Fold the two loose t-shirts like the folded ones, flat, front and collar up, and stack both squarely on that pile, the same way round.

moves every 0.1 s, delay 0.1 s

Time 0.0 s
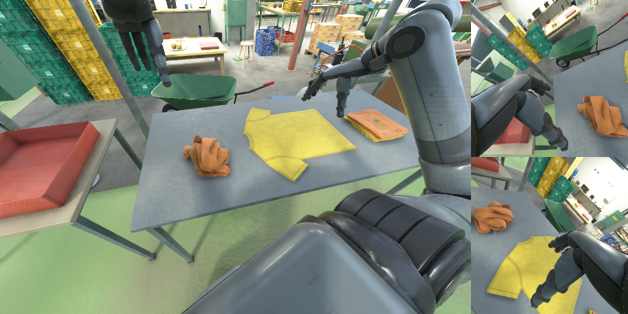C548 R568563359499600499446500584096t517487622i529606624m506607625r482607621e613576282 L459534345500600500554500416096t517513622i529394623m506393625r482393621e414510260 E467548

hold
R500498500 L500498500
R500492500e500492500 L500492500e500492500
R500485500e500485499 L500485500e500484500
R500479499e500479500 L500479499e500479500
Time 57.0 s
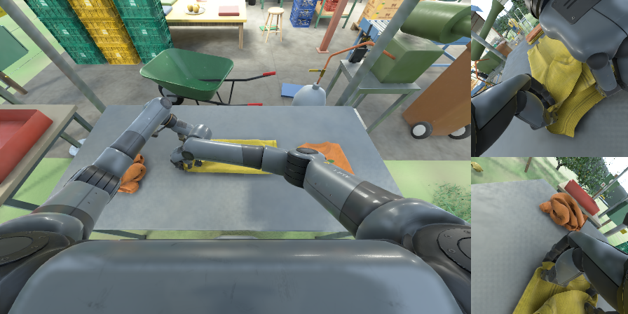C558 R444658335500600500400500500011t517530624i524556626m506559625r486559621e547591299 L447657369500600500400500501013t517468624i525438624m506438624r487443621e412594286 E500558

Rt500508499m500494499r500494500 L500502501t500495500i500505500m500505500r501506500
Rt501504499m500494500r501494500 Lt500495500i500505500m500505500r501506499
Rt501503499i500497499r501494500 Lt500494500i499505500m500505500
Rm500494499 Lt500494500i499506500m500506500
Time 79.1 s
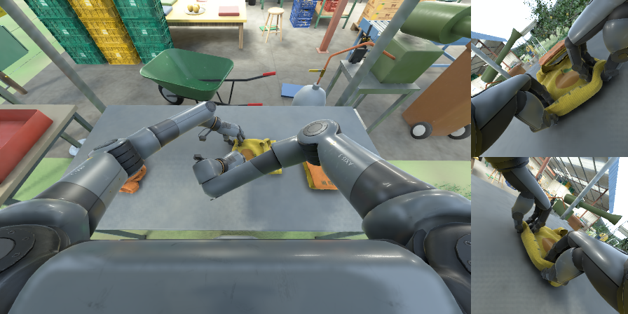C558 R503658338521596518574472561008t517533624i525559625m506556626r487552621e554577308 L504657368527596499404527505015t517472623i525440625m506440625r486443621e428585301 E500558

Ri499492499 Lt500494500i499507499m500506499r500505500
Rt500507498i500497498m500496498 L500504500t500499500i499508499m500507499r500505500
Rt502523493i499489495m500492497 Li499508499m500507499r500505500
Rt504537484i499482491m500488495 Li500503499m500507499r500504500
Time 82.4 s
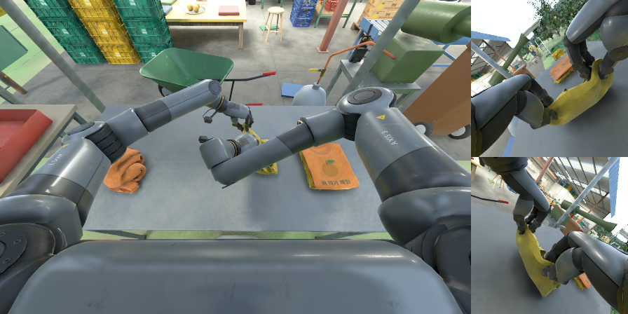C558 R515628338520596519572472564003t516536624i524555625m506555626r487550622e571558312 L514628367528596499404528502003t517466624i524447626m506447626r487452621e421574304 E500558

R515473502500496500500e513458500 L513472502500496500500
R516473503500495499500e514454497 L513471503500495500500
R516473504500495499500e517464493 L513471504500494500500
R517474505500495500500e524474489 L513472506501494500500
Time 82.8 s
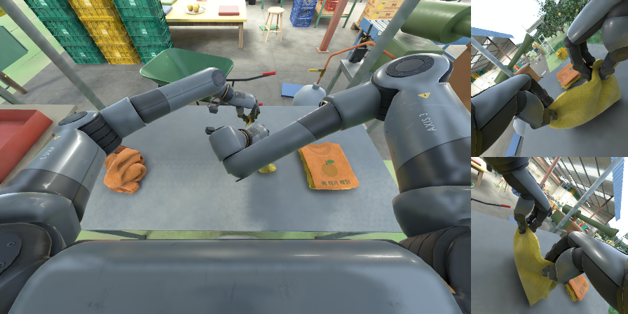C558 R521617339519596520567472568003t516536624i524555625m506555626r487550622e578542312 L519616368527596501404527496003t517466624i524447626m506446626r487452621e421568307 E500558

R518475507500494500500e524479487 L512473507501494500500
R518476507500494500500 L511475507500494499500
R516477507500494500500 L509477506500494499500
R515479508500493499500 L507479506500492500500
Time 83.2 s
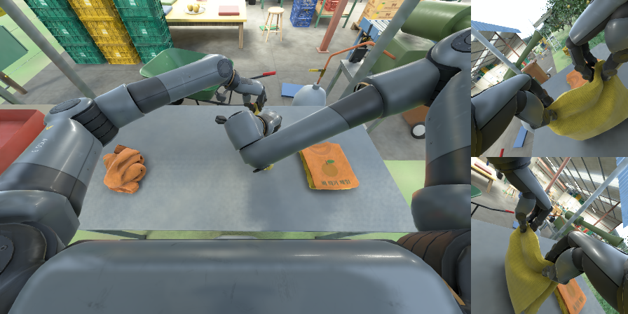C558 R529606342517596522561472574003t516536624i524555625m506555626r487550622e588531306 L524604371527596504405527487003t516466623i524447626m506446626r487452621e422562309 E500558

R514481509500491499500 L506480508500491500500
R514483510500490500500 L505483508500490500500
R514484511500490500500 L505485507501490500500
R513486511500491500500 L504487507501491500500
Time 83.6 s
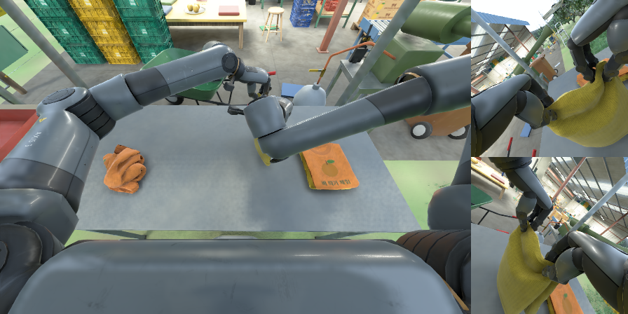C558 R535597346515596523551472581003t516536624i524555625m506555626r487549622e599526298 L527596375526596507407527475003t516466623i524447626m506446626r487452621e423556310 E500558

R512487511500492500500 L502488508500492500500
R511489511500492500500 L501489507500493500500
R510490510500493500500 L501490507500493500500
R506494506500495500500 L501494504
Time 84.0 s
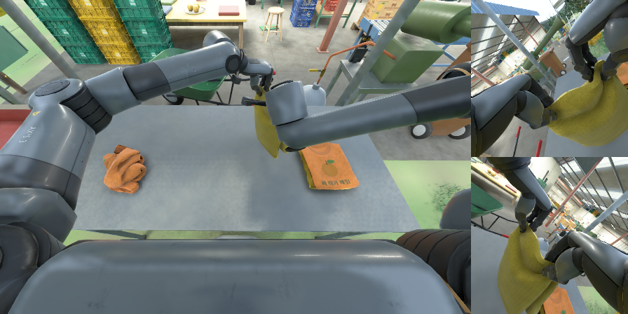C558 R540592351512596525540473587003t517536624i524555625m506555625r487549622e607523289 L528590378525596511411527464003t516466623i524447626m506446626r487452621e423553311 E500558

R502497503 Lm500516492
hold
hold
hold
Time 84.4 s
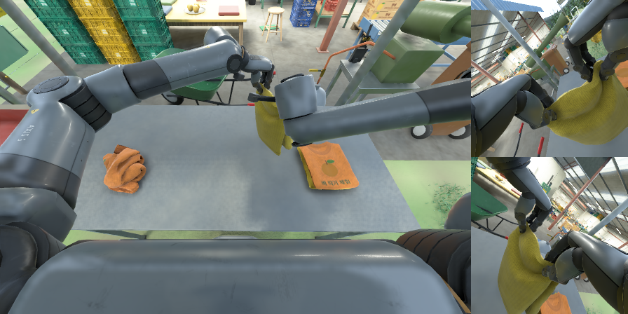C558 R542590353510596525536473589003t517536624i524555625m506555625r487549622e609523287 L529589379525596512412527460003t515466623i524447626m506446626r487452621e424552311 E500558

L500500500
Li498528486
hold
hold
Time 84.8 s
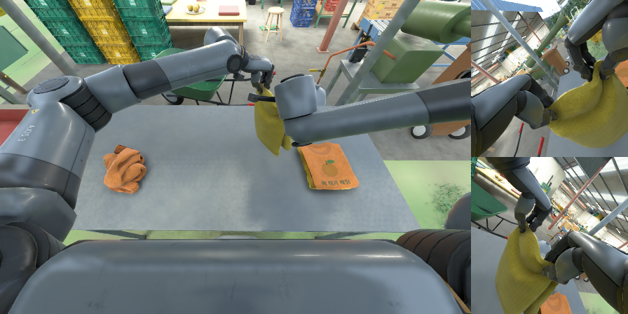C558 R542590353510596525536472589003t517536624i524555625m506555625r487549622e609523287 L529589379525596512412527460003t515466623i524447626m506446626r487452621e424552311 E500558

hold
hold
L500499500500499500500 B500500499
B500500492
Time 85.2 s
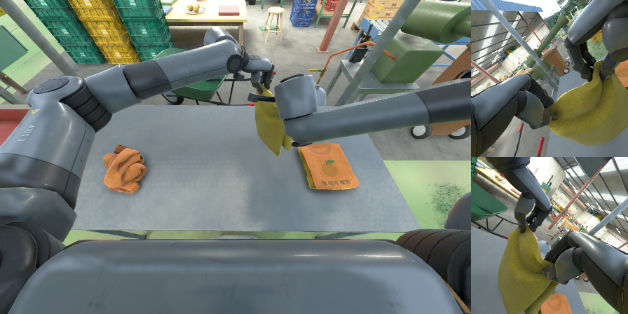C558 R542590353510596525536473589003t517536624i524555625m506555625r487549622e609523287 L529589379525596512412527460003t515466623i524448626m506446626r487452621e424552311 E500558

B500500477
R502500499 L501500499 B500500460
L504500499 B500500446
Lt507458478 B500500436
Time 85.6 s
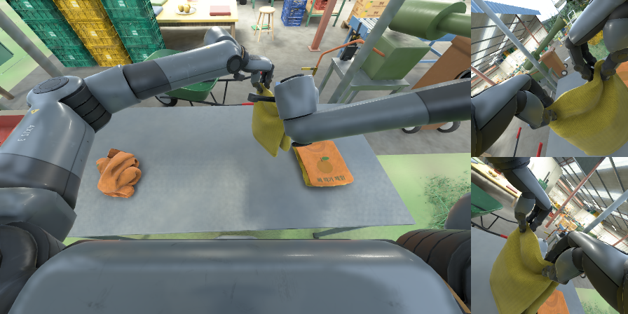C558 R542590353511596525536472589003t517536624i524555625m506555626r487549622e610523286 L529589379525596512413528460003t516466623i524448626m506446626r487452621e425552311 E500558

L503500499500501500500 B500500431
R501499499 B500500430
B500500432
B500500438
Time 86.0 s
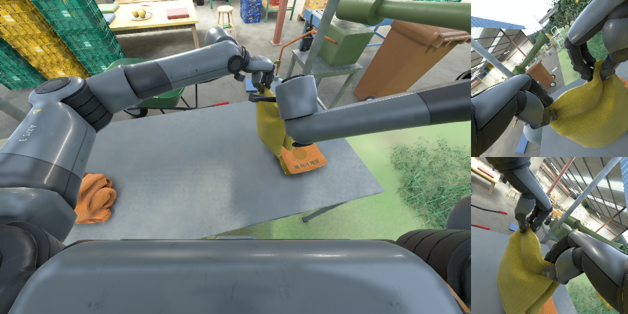C558 R543590353510596525536473589003t516536624i524555625m506555626r487549622e611523283 L529589379525596511412528460003t516466624i524447626m506446626r487452621e426552313 E500558

R499500499 L499499500 B500500448
B500500462
R498500500 B500500478
R497499500 L497500500
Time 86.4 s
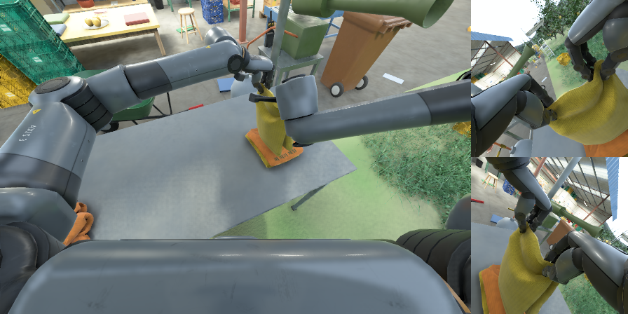C558 R542590353510596526536473589003t516536624i524555625m506555626r487549622e609523286 L529589379525596511412527460003t516466624i524447626m506447626r487452621e424552311 E500558

R496499500 L496500500
hold
L499499500
hold
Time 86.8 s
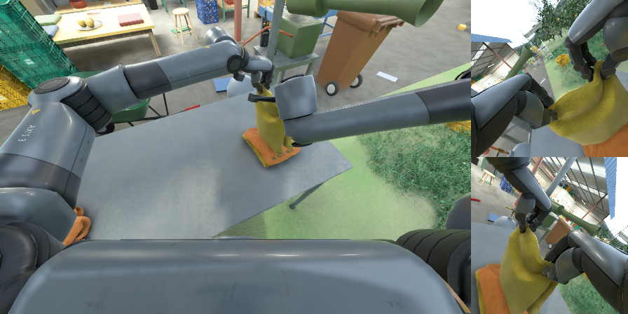C558 R542590353510596525536472589003t516536624i524555625m506555626r487549622e610523287 L529589379525596512413528460003t516466624i524447626m506447626r487452621e424552311 E500558

Rm500484492
hold
hold
hold
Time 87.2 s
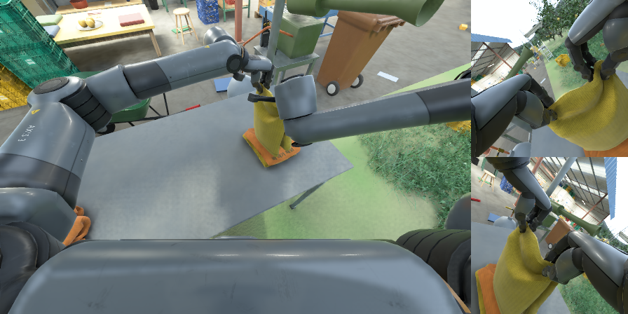C558 R542590353510596525536473589003t516536624i524555625m506555626r487549622e609523287 L529589379525596511413528460003t516466624i524447626m506447626r487452621e423552311 E500558

hold
hold
R502500504500496500500 L498500501500496500500
R503500508500492500500 L496499503500492500500
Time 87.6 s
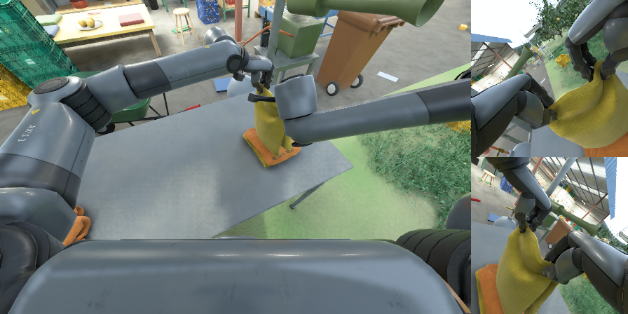C558 R542590353510596525536472589003t516536624i524555625m506555626r487549622e609523287 L529589379525596511413528460003t516466624i524447626m506447626r487452621e424552311 E500558

R504499510500490500500 L495499505500490500500
R505499511500489500500 L495499505500489500500
R506500512500488500500 L494500505500489500500
R505500513500487500500 L493500505500488500500
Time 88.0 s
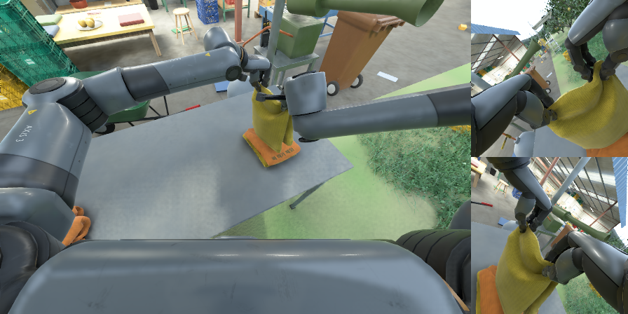C558 R544590357507596527523473593003t516536624i524555625m506555626r487549622e613524282 L527589381523596515419528448003t516466624i524447626m506447626r487452621e422552310 E500558

R505499515500487500500 L493500505500486500500
R505499516500486500500 L494501506500486500500
R504500517500485500500 L494500506500486500500
R504500518500485500500 L494500506500485500500
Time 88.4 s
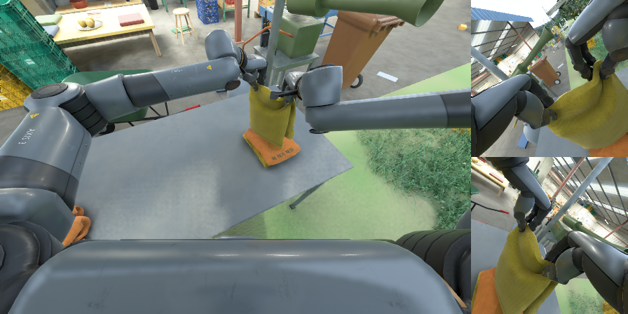C558 R546590364502596527504473596003t516536624i524555625m506555626r487549622e617525277 L524589384520596519431528433003t516466623i524447626m506446626r487452621e421555310 E500558

R504500519500485500500 L495500506500484500500
R505500520500484500500e500498498 L495501507501484500500e506502501
R505500520500484500500e498497501 L495501507500484500500e507502502
R504500521500484500500e496497505 L495501507500484501500
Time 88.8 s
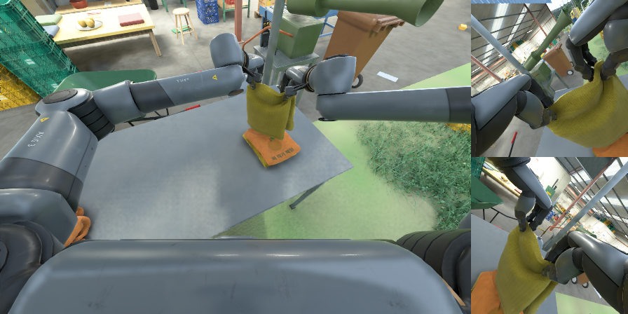C558 R547590372495596526481473595003t517536624i524555625m506555626r487549622e617525276 L521589387515596524449528419003t515466623i524448626m506446626r487452621e423557310 E500558

R504502522500484500500e494495508 L495501507500484501500
R503502522500483501500 L495501507500484500500
R501502521500483501500 L496502505500484500500
R499503520500484500500i498476488 L497502503500484500500
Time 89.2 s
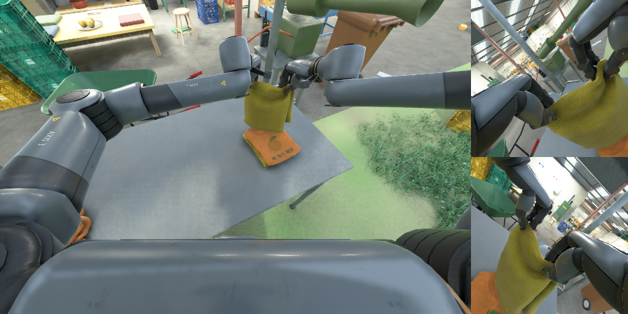C558 R548591381488596524459473587003t517536624i524555625m506555626r487549622e614522279 L519589390509596526470528409003t515466623i524448626m506446626r487452622e427559311 E500558

R499502520500485500500 L499501500500485500500
R501498521501486500500e460470524 L499501499500485501500
R501497520501487499500e473493520 L498502499500485501500
R501506514499486499500e479505521 L501503499500486500500
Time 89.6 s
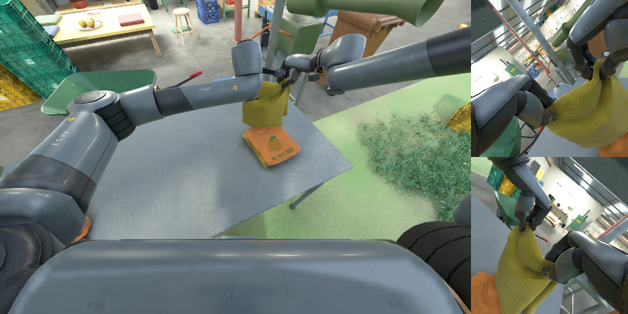C558 R548590391482596523440471575003t517536624i524555625m506555626r487549621e600510289 L518590391502596528493528404003t514466623i524448625m506446627r487452622e434560312 E500558

R500504515499487500500e482510520 L502503499500487500500
R498504515499487500500 L501502498500487500500
R497504513500488500500e487518517 L499502498500487500500
R497503512500489500500e491522515 L499502498500488500500
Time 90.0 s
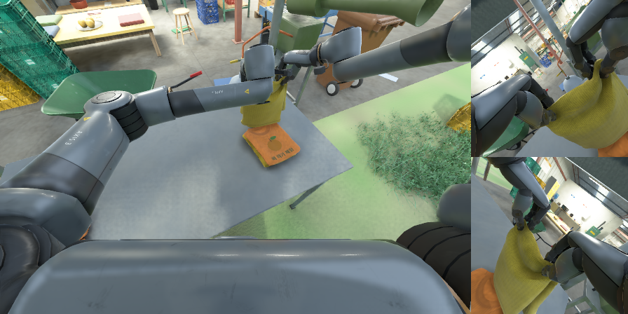C558 R547593397479596517426473561003t517536624i524555625m506555626r487549621e590514298 L518592390497596527513528405003t513466623i524448625m506446627r487451622e440561313 E500558

R498502511500490500500e493524514 L500502497500490500500
R497502510500491500500e492523514 L500501497500491501500
R498502506500494500500 L500501498500494501500
R500500502 L500500499500498500500
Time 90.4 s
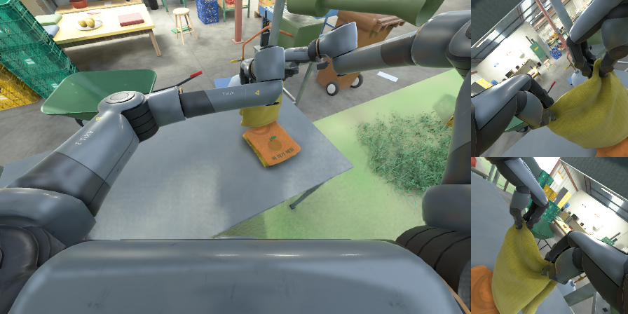C558 R546593402477596514417473549003t518536624i524555625m506555626r487549621e587523304 L517592389492596527528528408003t513466623i524448625m506446627r487451622e446561313 E500558

hold
hold
hold
L500500500
